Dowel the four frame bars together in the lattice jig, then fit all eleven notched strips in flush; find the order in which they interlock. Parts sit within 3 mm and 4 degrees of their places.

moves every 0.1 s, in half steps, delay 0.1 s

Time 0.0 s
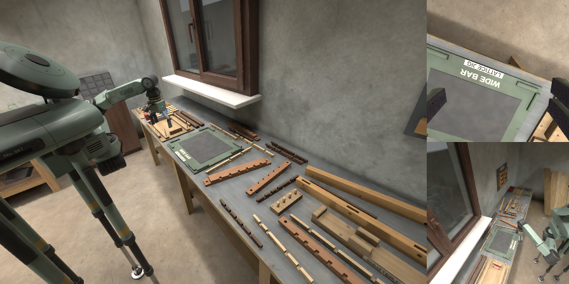C531 R414613494500600500419500558120e327577493

hold
R511504495500492500500
R531510485500478500500
R554516473500460500500e545482515
R574522463500446500500e568486526
R585526458500438500500e586500536
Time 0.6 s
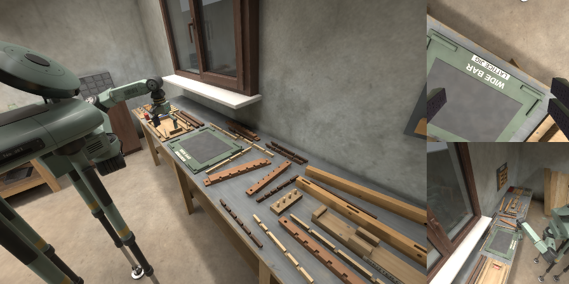C531 R424616489500600500406500534120e336574496

R590528455500434500500e598516543
R588528456499434498500e600522539
R589528458501434497500e599518530
R588528456501434497500e600516520
R588528456499434498500e602516512
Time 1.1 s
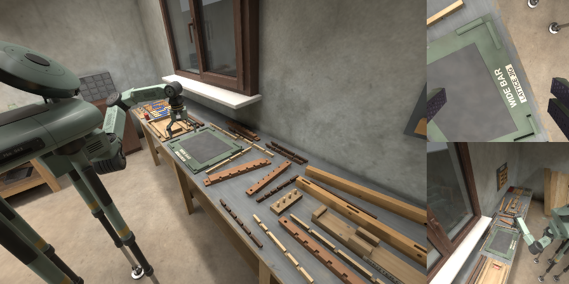C531 R448624477500600500404500473120e364577504

R588528456500434500500e600508501
R587526457502434499460e599512497
R588526456501434497460e597516493
R589528458501434497460e597522489
R589528458501434497460e593514479
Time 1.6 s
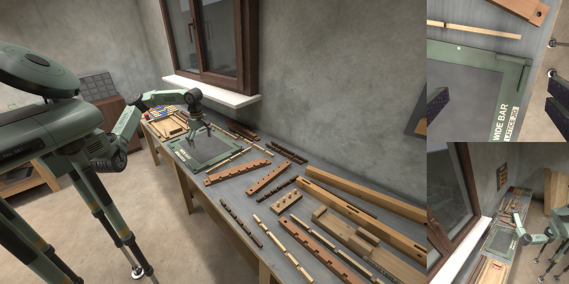C531 R473631465499600500438500422107e392581503

R588528456499434498460e587502469
R589526458501434497461e589514468
R589526458501434497500e590528467
R591528457499432498500
R589528458499434498500
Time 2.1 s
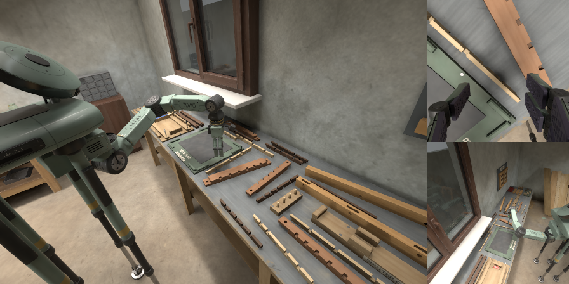C531 R497639453499600500495500400062e416585493

R582538461502440499500
R571556467502446499500
R548562479501464497500
R522554491
R504534500499496498500
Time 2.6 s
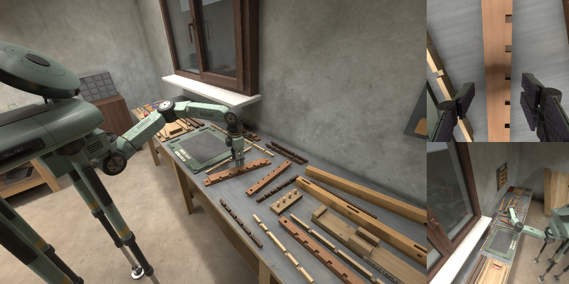C531 R512652446499600500534501406060e431590484

R499514503499498498500
hold
hold
R500502500
R501518502
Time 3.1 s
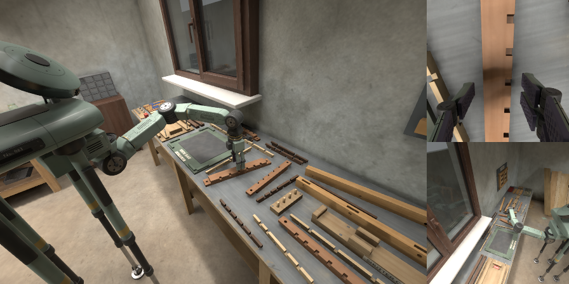C531 R512654446500600500535500406060e430591484

R502534503
R502542503
R500538500
R499528498
R500520500
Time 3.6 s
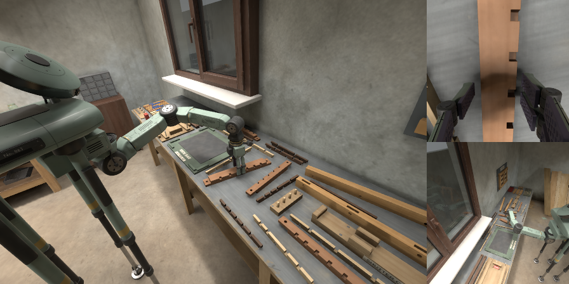C531 R512663446500600500535500406060e431596485

hold
hold
R500500500502500499460
R500500500502500499460
R500500500500500500460
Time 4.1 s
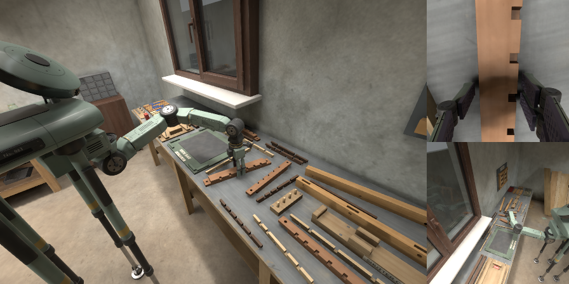C531 R512665446500600501534500406054e431596485

R500500500498500501460
R500500500500500500460
R500500500500500500490
R500500500500500500490
R500500500500500500490
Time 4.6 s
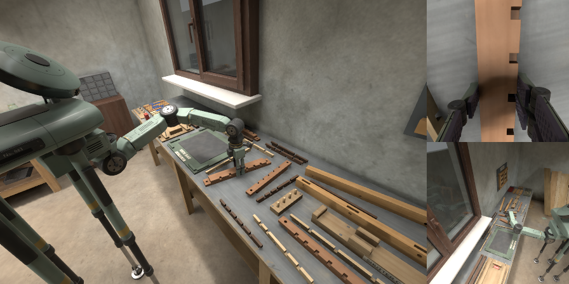C531 R512664446500600500534500406043e431596485

hold
hold
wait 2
R500474500
R500446500
R498412501500498500500
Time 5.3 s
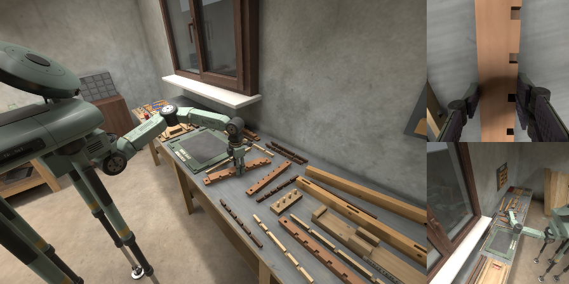C531 R512659446500600500534500406043e431594485

R490396506500494500500
R462410526500476500500
R430442546500454500500e429464545
R409476562500440500500e413494564
R405492567500436500500e405500562
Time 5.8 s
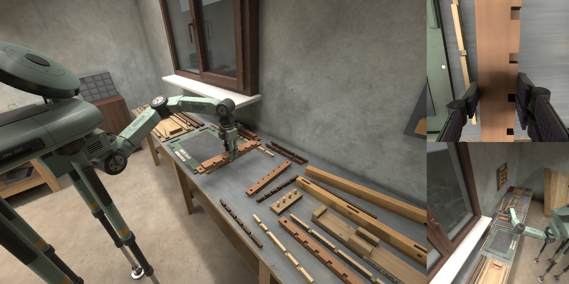C531 R499641455501600501561500420043e417584492

R400500567500434500500e397500558
R399500568500434500500e398510552
R400500567501436502500e397508543
R399500568501434502500
R401500564501436502500
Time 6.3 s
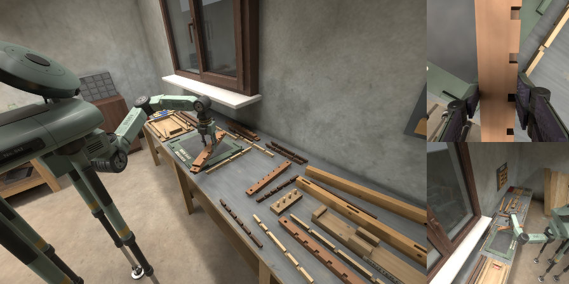C531 R473641473501600502595499470043e388584505

R400500567501434502500e390506517
R400500567500434500500e392524516
R399500568500434500500e387514505
R399502568501434502500e389500492
R406508564501438502500
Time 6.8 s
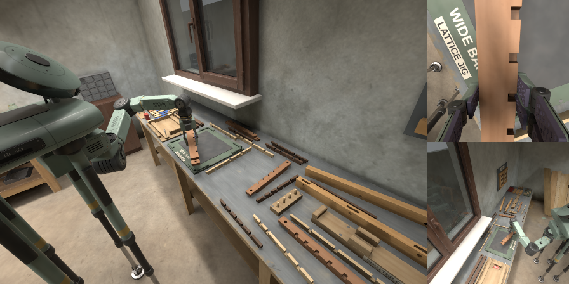C531 R446641491500600503595499530043e358586507

R424538552501450502500
R450566536501468502500
R474570519501484502500
R492552505
R500524500
